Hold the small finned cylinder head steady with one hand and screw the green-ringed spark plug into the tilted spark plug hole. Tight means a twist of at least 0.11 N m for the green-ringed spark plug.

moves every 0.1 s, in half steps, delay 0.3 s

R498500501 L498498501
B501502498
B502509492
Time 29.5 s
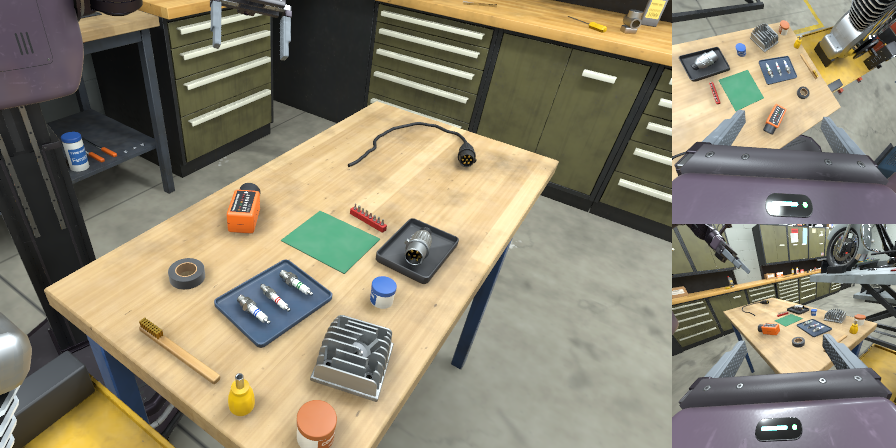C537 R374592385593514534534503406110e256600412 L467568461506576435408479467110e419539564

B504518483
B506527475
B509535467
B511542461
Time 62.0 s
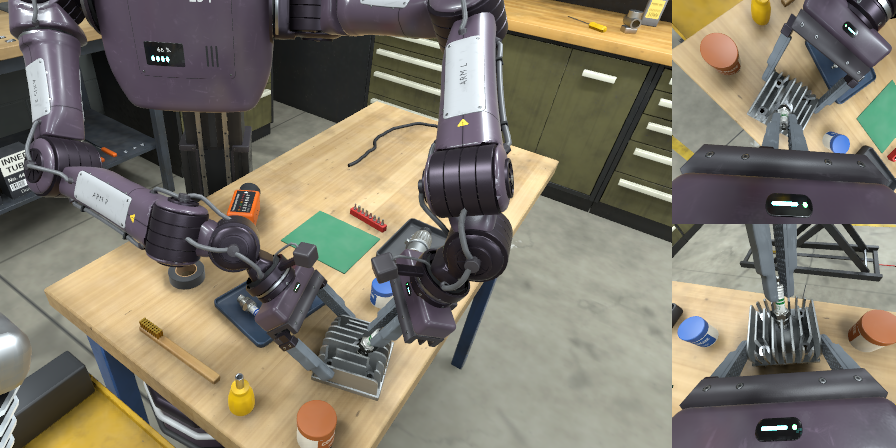C537 R512641360571567478470500405099e397604415 L523630357460591513486481597011e547536421

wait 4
L498498501
hold
hold
hold
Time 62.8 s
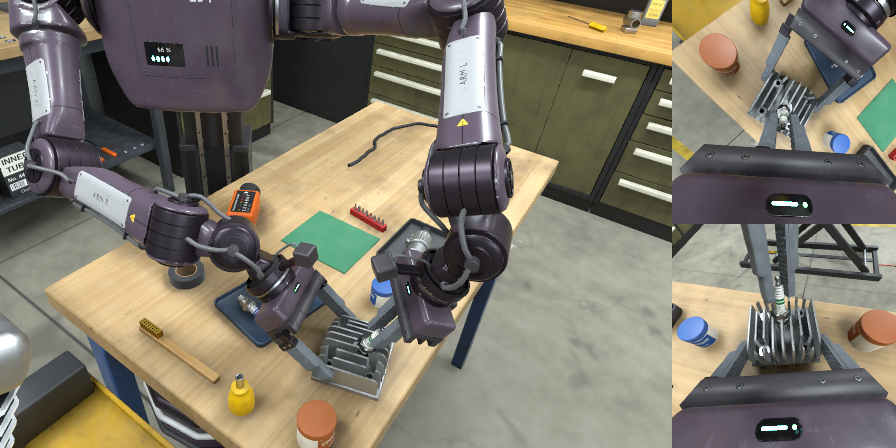C537 R512641360571567478470500405099e397604415 L523630357460591513486480597017e546536421

L498498504518460494500
L498498504535420489500
L499498503543406486500
L498498501543404486500
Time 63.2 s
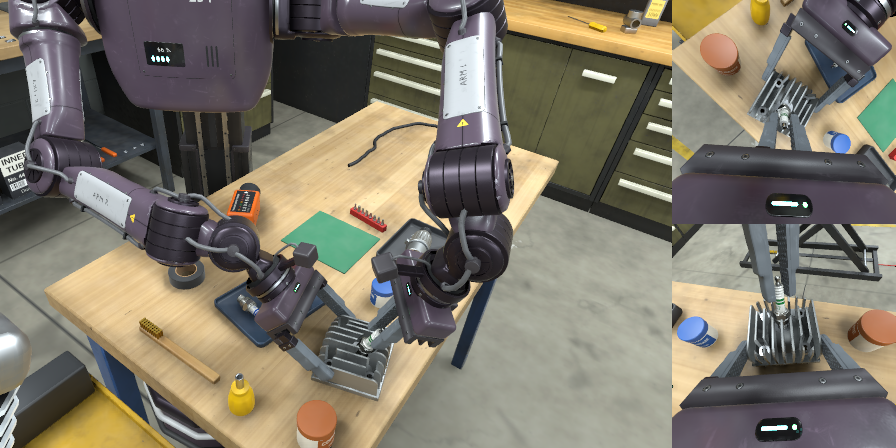C537 R512641360571567478470500405099e397604415 L523630357460591513486480597017e546536421

L497498502543404486500
L498498504543404486500e498516492
L498498504543404486500e496506493
L498498504543404486500e496500493
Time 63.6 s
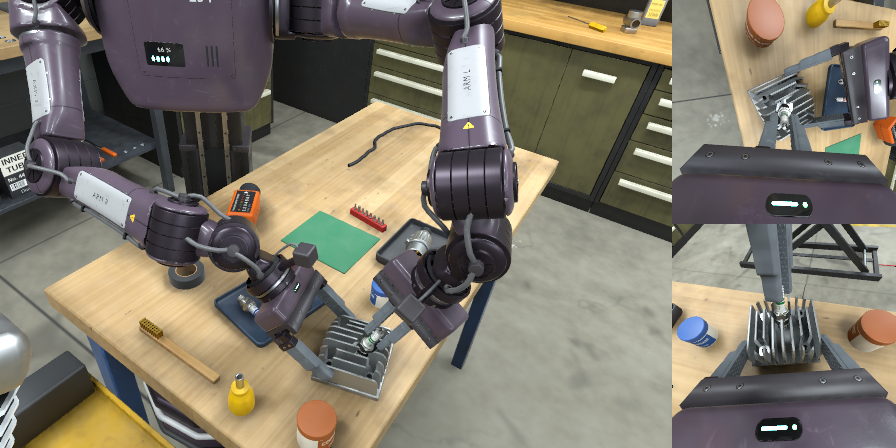C537 R512641360571567478470500405099e397604415 L523630356460591513424459550017e547542420

L498498504543404486500e493500492
L497498502541404487500
L497498502543404486500e495506491
L498498504543404486500e491494493
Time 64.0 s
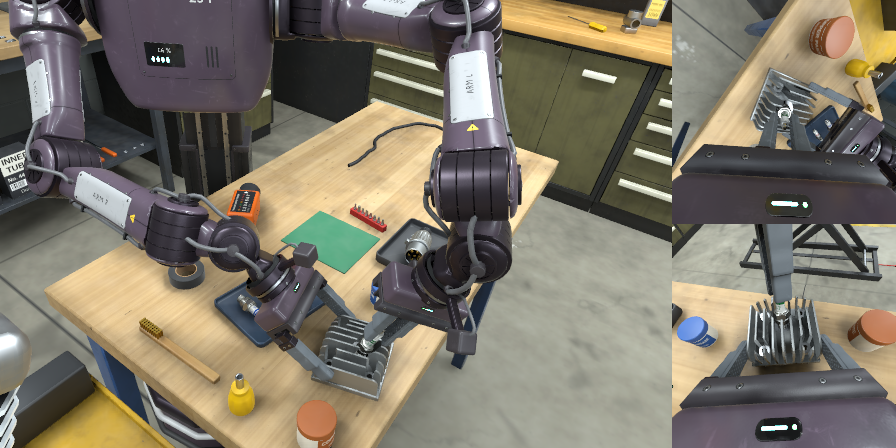C537 R512641360571567478470500405099e397604415 L523630357459590513411464473017e547542420

L497496502542406484500
L498498504543404486500e493506492
L498498504543404486500e492498491
L499500505543404486500
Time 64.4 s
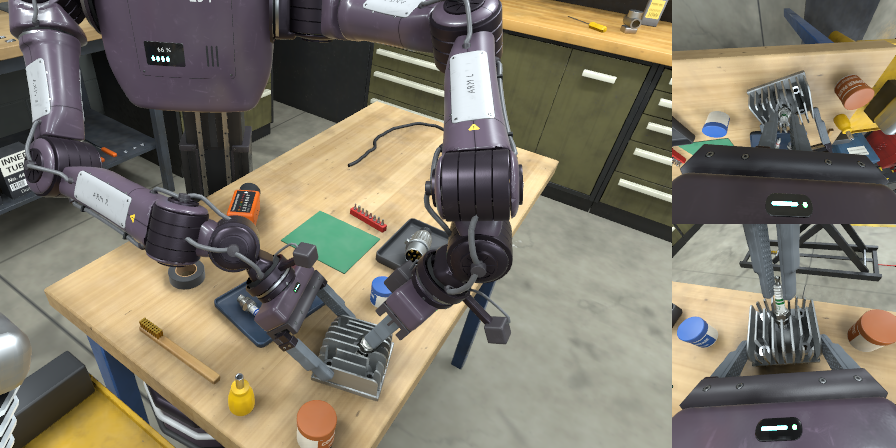C537 R512641360571567478470500405099e397605415 L523630356459590513445487418017e547542420

L497498502543404486500e495500491
L498498504543404486500e490496492
L497496502541404487500
L498498504541404487500e494504494
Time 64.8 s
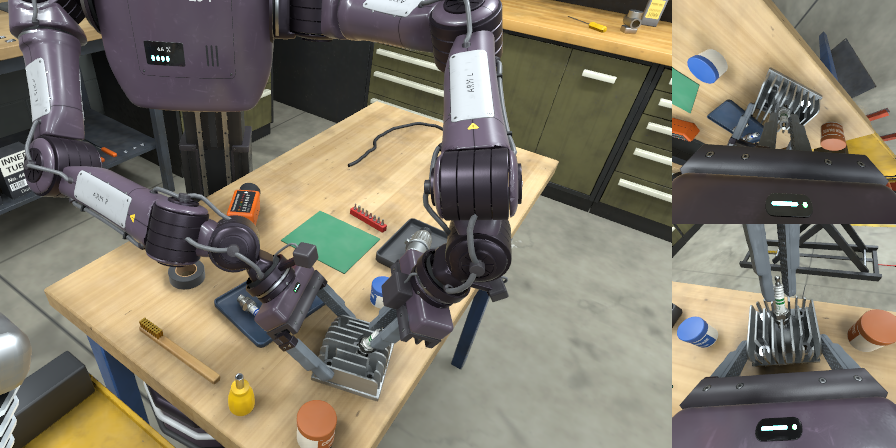C537 R512641360571567478470500405099e397604415 L523630357460591513523524406017e547543420

Re505498501 L499500505543404486500e489496490
L497498502543404486500
L496498505543404486500e490504492
L498498504543404486500e493492492
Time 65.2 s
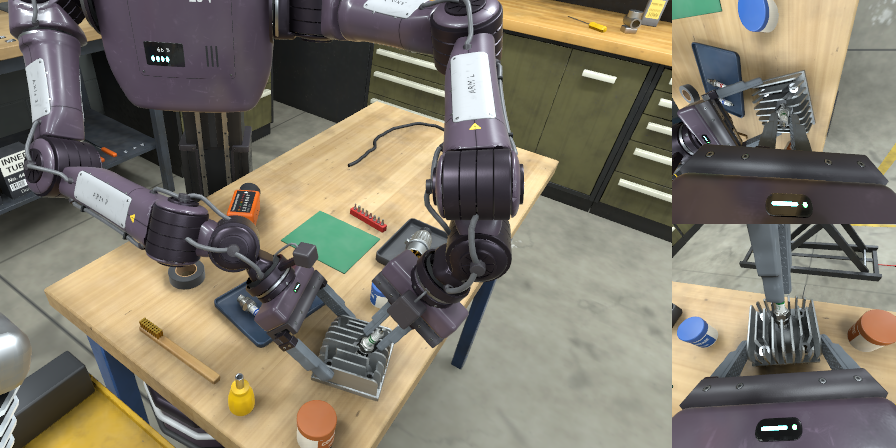C537 R512641360571567478470500405099e397604415 L523630357460591513580542456017e548542421

L497496502541404487500
L498498504540410488500
L498498504525444492500
L498498504
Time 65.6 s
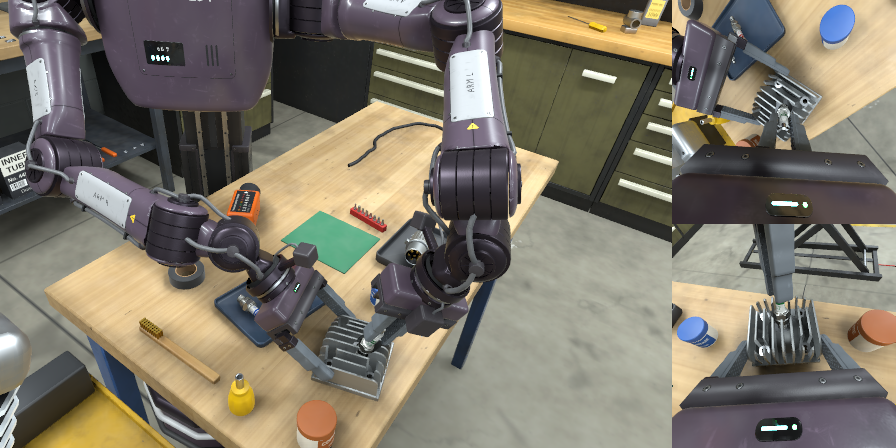C537 R512641360571567478470500405099e397605415 L523630356460591513588534534017e548543421

hold
L498498504498500501483
hold
hold
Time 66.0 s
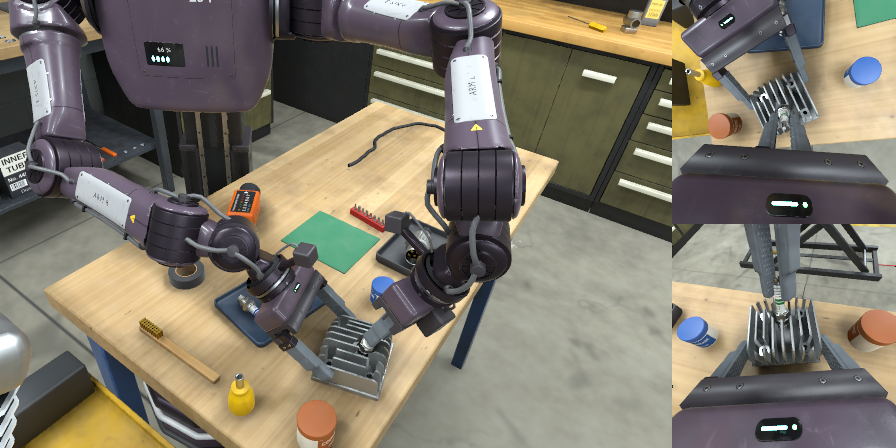C537 R512641360571567478470500405099e397605415 L523630357460591513572522566017e548544420

hold
hold
hold
L498498504498508501500
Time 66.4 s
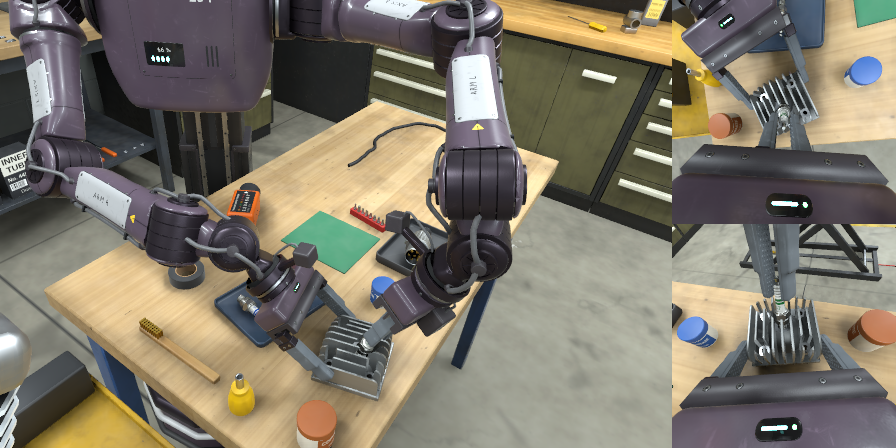C537 R512641360571567478470500405099e397605415 L523630357459591512572523566011e548544421

L498498504482542506500e487484489
L498500504467576510500
L498500504459592513500
L498500504456596512500
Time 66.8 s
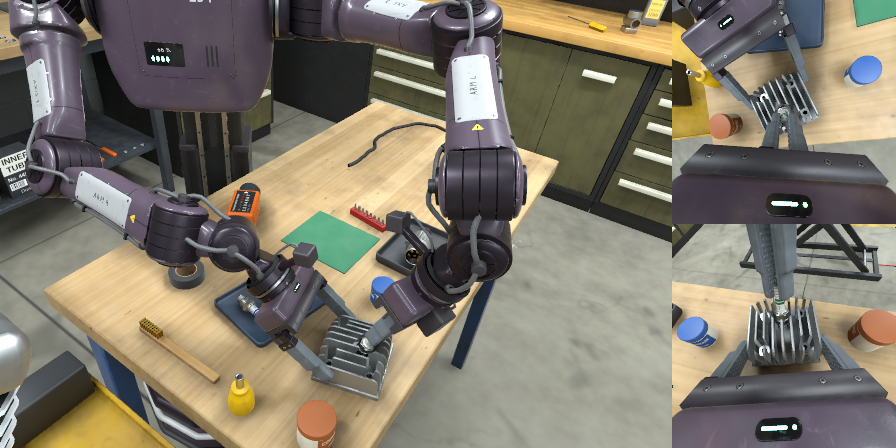C537 R512641360571567478470500405099e397605415 L523630357459590513576525560011e548543420

L498500504456596512500
L498500504459596513500
L498500504456596512500e488500491
L498500504456596512500e497510495
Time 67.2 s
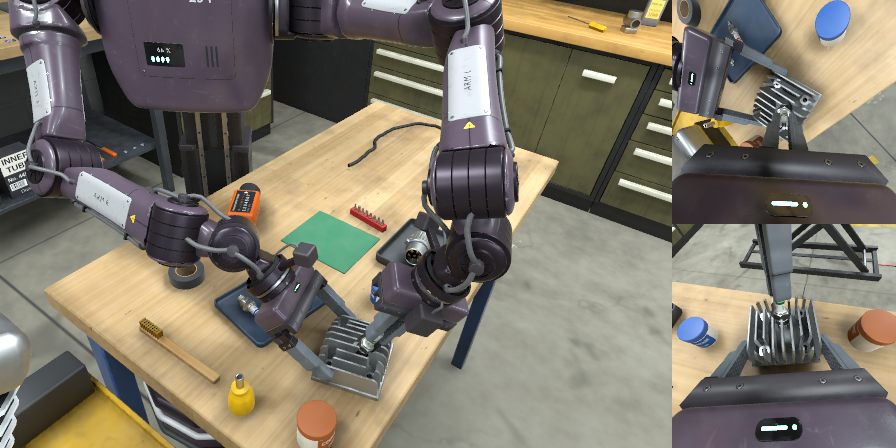C537 R512641360571567478470500405099e397605415 L523630357459590513590542489011e547539421

L498500504457596514500
L498500504457596514500e490500492
L498500504456596512500e494506494
L498500504456596512500e494508494
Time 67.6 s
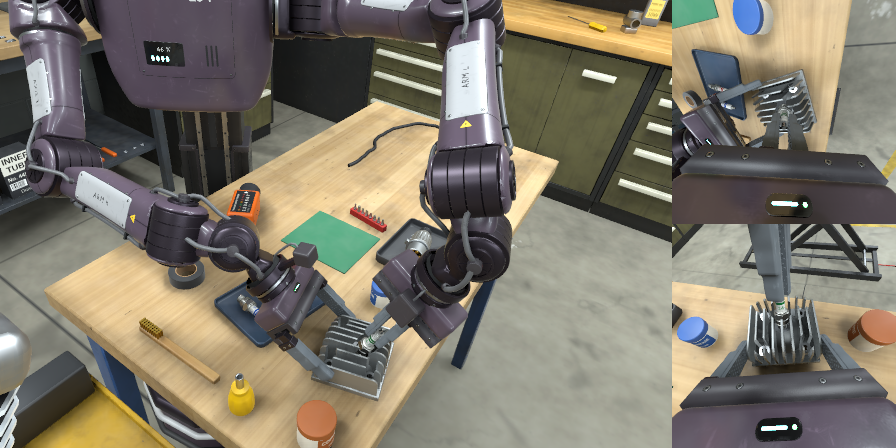C537 R512641360571567478470500405099e397605415 L523630357459590513551534421011e547538420

L498500504457596514500
L497500502457596514500e493502492
L497500502456596512500e497508495
L498500504457594514500e497510495
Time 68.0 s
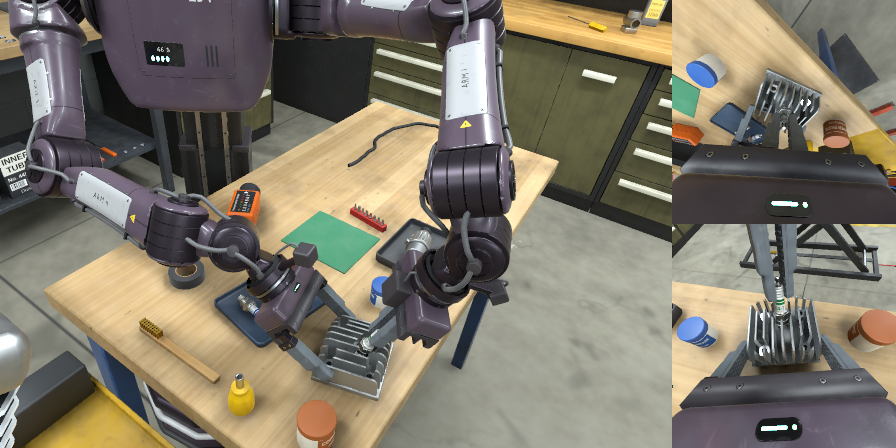C537 R512641360571567478470500405099e397605415 L523630357460591513490510401011e547538420

L498500504457596514500
L497500502457596514500e493500492
L497500502457596514500e492510491
L497500502457596514500e496508493
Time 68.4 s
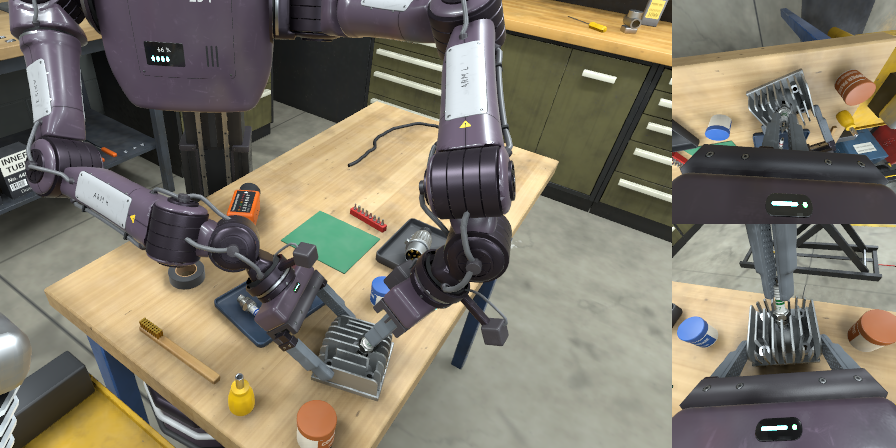C537 R512641360571567478470500405099e397605415 L523630357459590513428477435011e547539420

L497500502457596514500e493502492
L497500502457596514500e493502492
L497500502457596514500e496506493
L497500502457596514500e496508493
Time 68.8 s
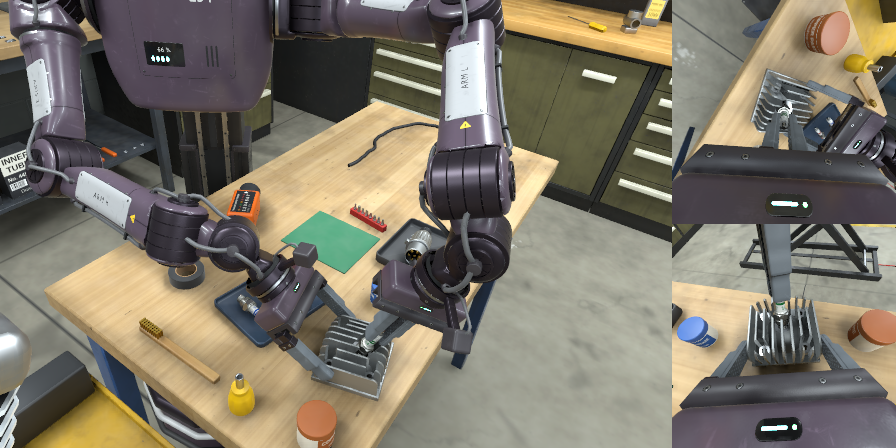C537 R512641360571567478470500405099e397605415 L523630357460591513411458519011e546538420

L497500502457596514500
L497498502459590513515
L497498502475556508506
L497498502490520503500
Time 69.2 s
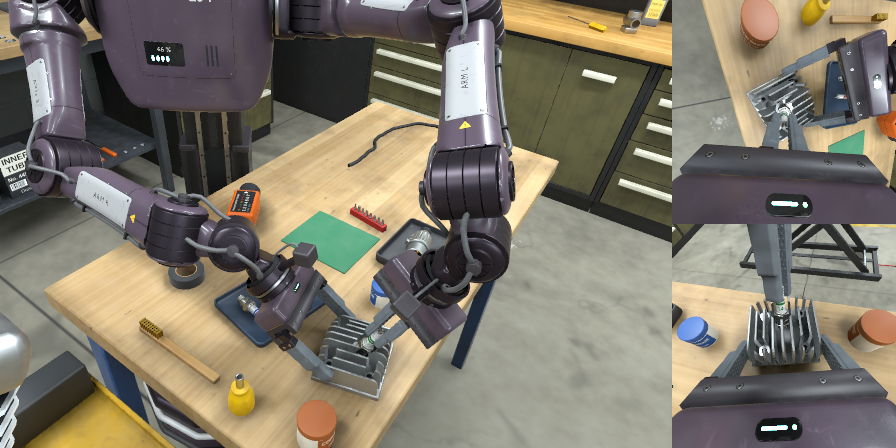C537 R512641360571567478470500405099e397605415 L523630357460591513454468583011e546538420

hold
hold
hold
hold
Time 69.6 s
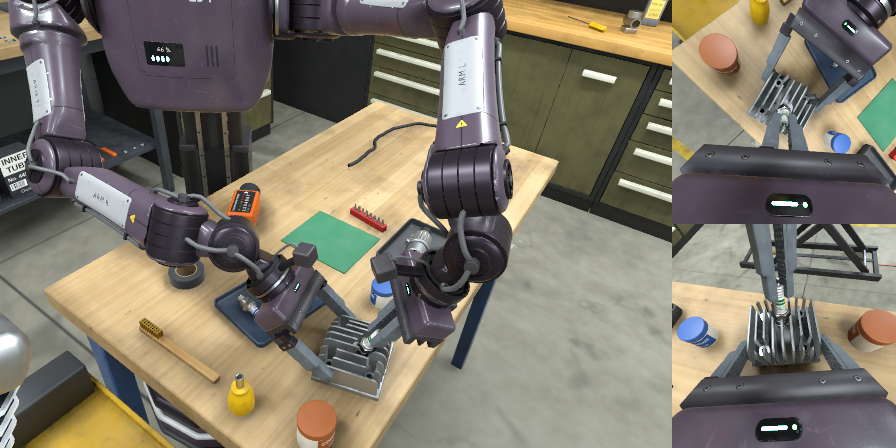C537 R512641360571567478470500405099e397605415 L523630357460591513487481597011e546536420

hold
L499498503518460494500
L499498503537418487500
L498500504543404486500
L498500504543404486500
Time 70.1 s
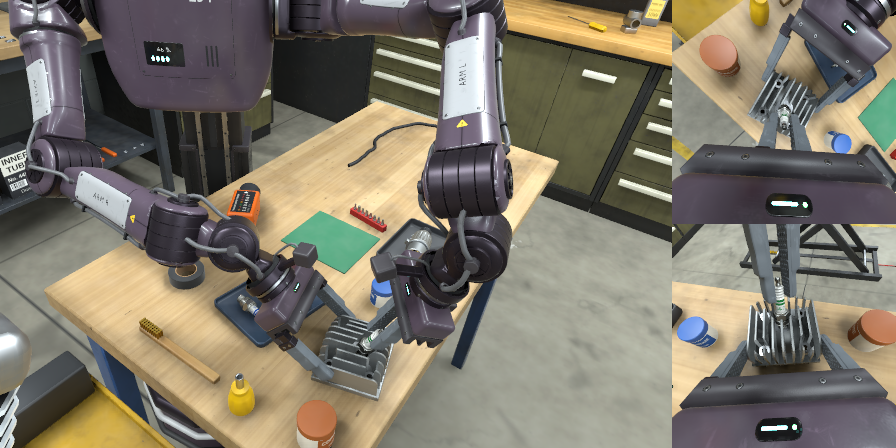C537 R512641360571567478470500405099e397605415 L523630357460591513483479596017e546537420

L498498504543404486500
L498496504541404487500e495514496
L498498504541404487500e492506495
L497498502543404486500e492500491
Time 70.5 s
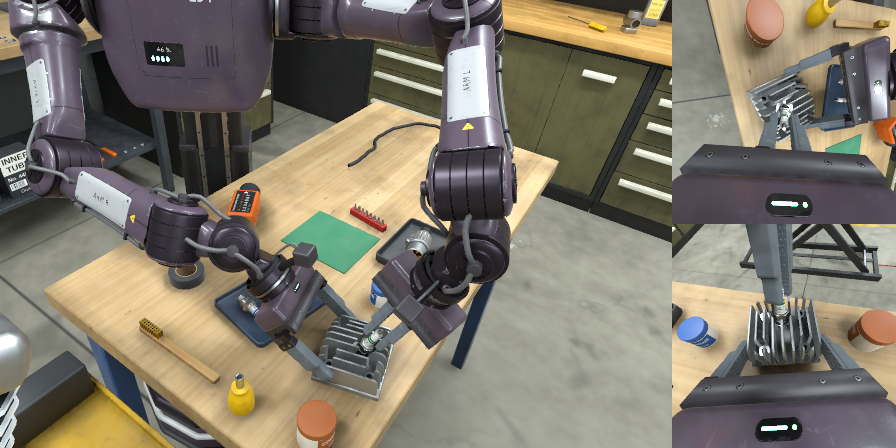C537 R512641360571567478470500405099e397605415 L523630356460591513424459550017e547542420

L497498502543404486500
L498498504543404486500e490504492
L498498504543404486500e493498492
L497496502543404486500e492500491
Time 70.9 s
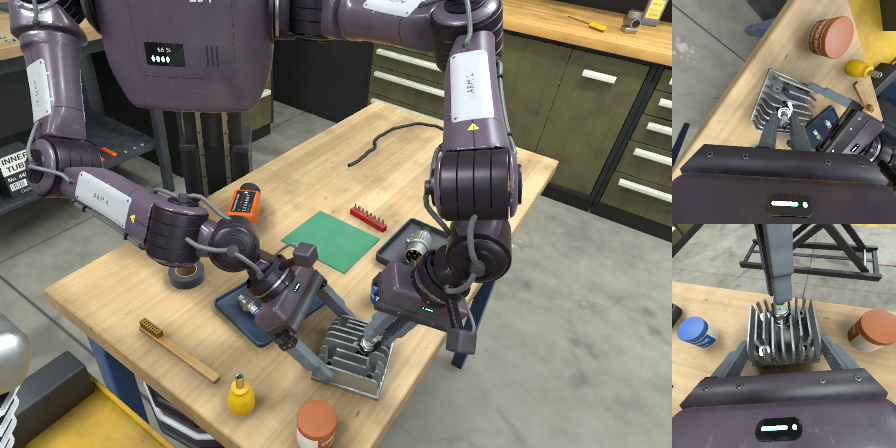C537 R512641360571567478470500405099e397605415 L523630357459591513409462483017e547542420

L498498504543404486500e493502492
L498500504543404486500e493502492
L498500504543404486500e493502492
L498498504543404486500e493502492
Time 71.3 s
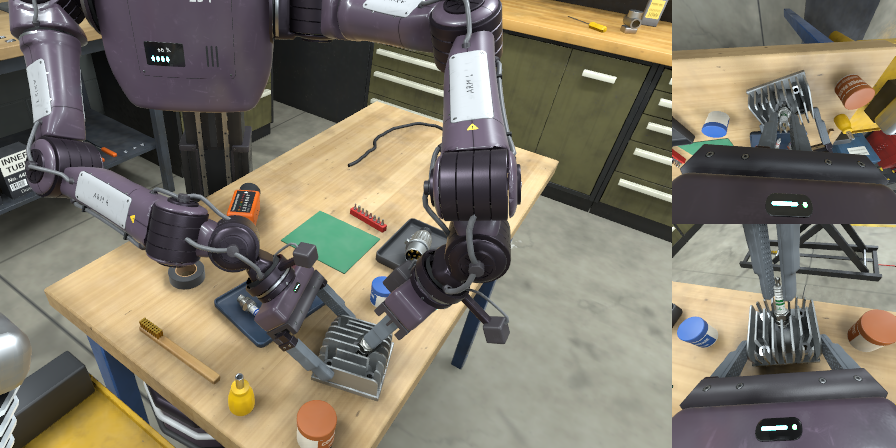C537 R512641360571567478470500405099e397605415 L523630356459591513452491413017e547542420

L497496502543404486500e495504491
L497496502543404486500e495502491
L498500504543404486500e493500492
L498500504543404486500e493500492
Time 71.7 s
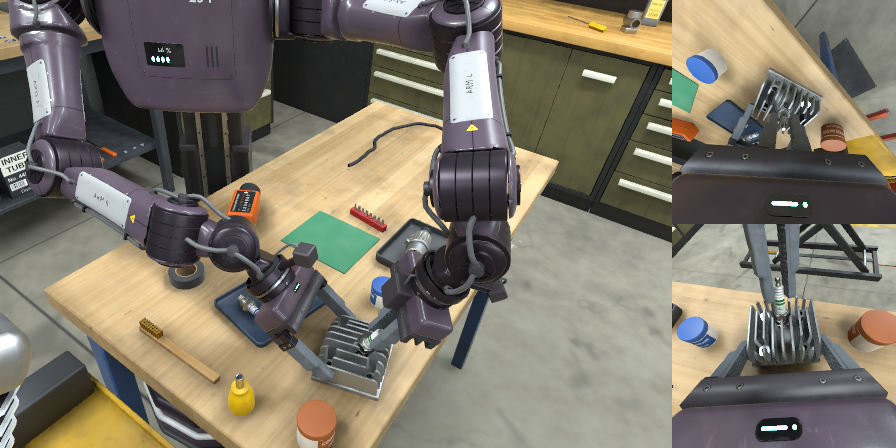C537 R512641360571567478470500405099e397605415 L523630357460591513523524406017e547543420

L498498504543404486500e493500492
L498496504543404486500
L498498504543404486500e495508491
L498498504541404487500e492500495
